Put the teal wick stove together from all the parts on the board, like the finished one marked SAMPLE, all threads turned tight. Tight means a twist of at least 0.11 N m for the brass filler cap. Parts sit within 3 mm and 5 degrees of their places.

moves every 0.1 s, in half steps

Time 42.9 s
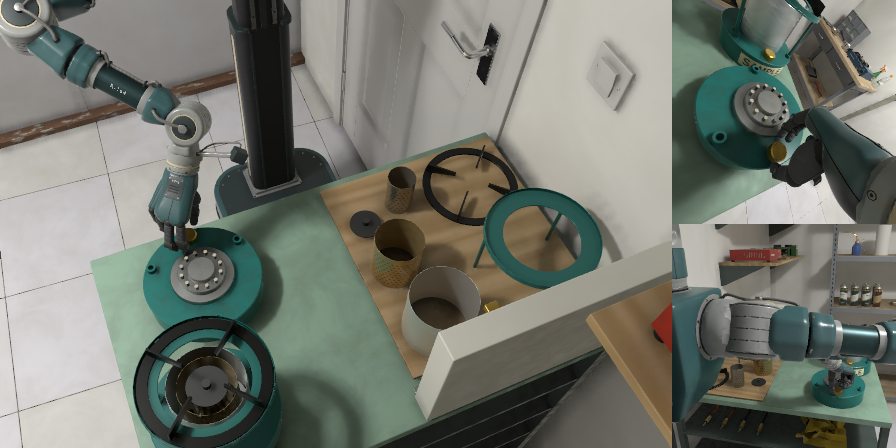C557 R432782425499600501480500402041t514519624i524575625m507575625r490540565l478539559e368703483

R500498503498400499500r500500501
R497498503498408499500
R499498502500420497500
R502498501500432497500
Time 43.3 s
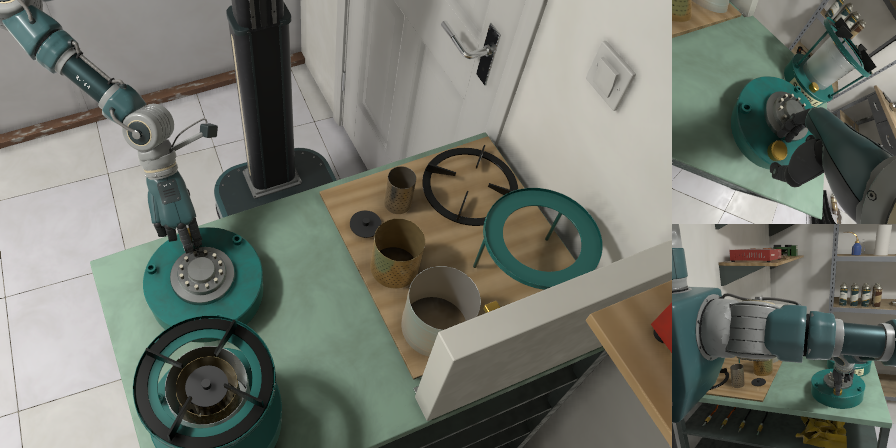C557 R431782425499600500543501410041t514519624i524575625m507575625r490540566l478539559e361699491

R502498501501440498500
R502498501501444498500
R502498501500446500500
R500500503498444499500
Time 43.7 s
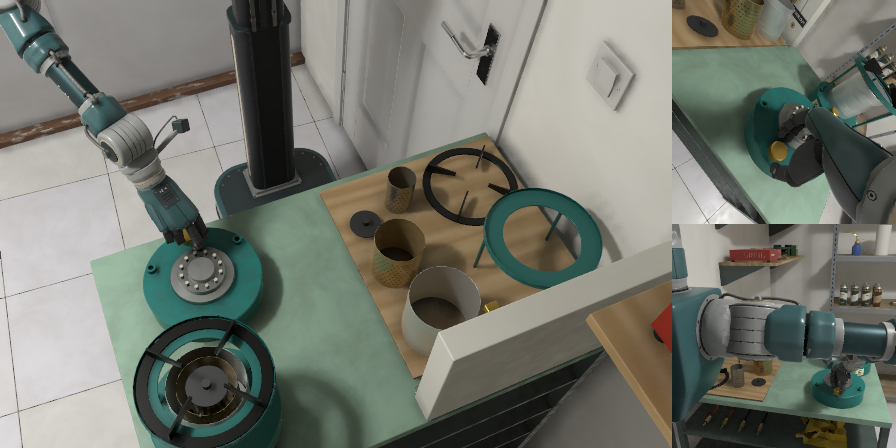C557 R431782425499600500575501433041t514519624i524575625m507575625r490540566l478539559e361698492

R502498504500444500500
R503498503501444498500
R505498504501434498500
R503498503501418498500
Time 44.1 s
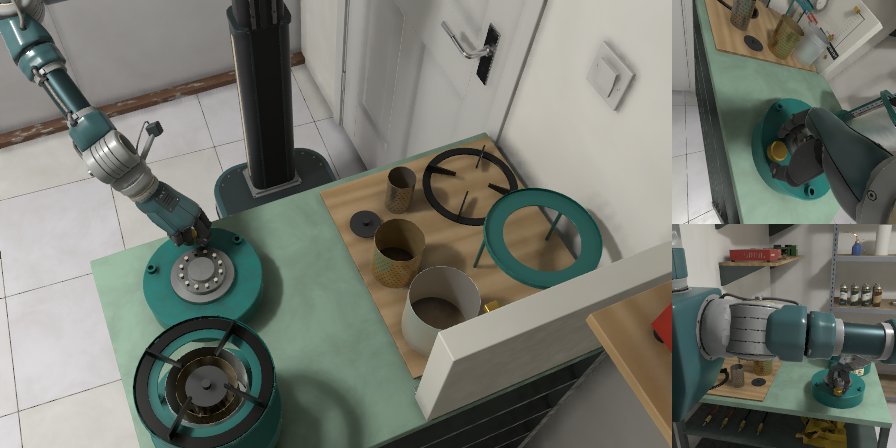C557 R431782425499600500595501468041t514519624i524575625m507575625r490540566l478539559e363700488

R503498503501406498500
R503498503501398498500
R502500504500394500500
R500498503500392500500e570522436
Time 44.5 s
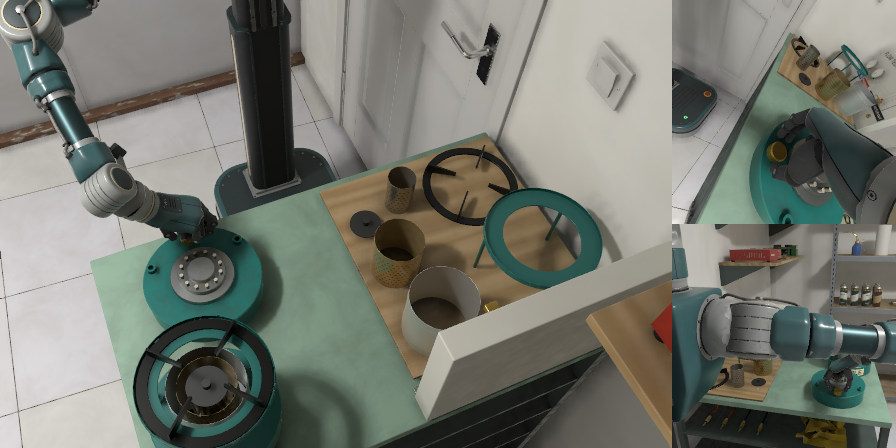C557 R432782425500600500593500536041t514519624i524575625m507575625r490540566l478539559e373705478

R500498503500392500500
R500498503502392501500
R500500503500392503500e578504445
R502498501500392503500
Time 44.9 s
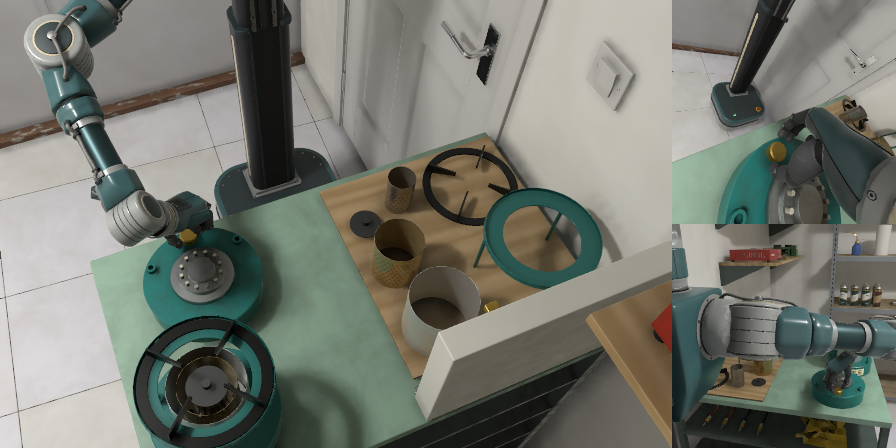C557 R432782425501600500544500590041t514519624i524575625m507575625r490540566l478539559e387708467

R500496500500392503500
R500498503500392503500e551492472
R499498502499402502500
R499498502499420502500
